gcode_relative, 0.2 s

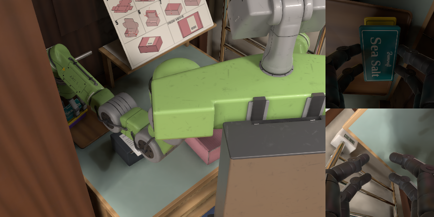R 488 -190 136, 34 0 -94, 0 100 0, 30, tips 18 -23 146, 18 23 146, -18 22 146, -18 -22 146. L 510 569 66, 7 0 -100, 66 75 5, 51, tips 18 33 146, 18 -34 146, -18 -34 146, -18 33 146. Base. Camera -604 252 1140, 71 -2 -71, -6 -100 -4

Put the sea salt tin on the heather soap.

T1 G91 G1 X0.0 Y0.0 Z0.0 A0.0 B0.0 C0.0 S30.2
T2 G91 G1 X-2.3 Y4.7 Z-0.2 A0.0 B0.0 C0.0 S35.8
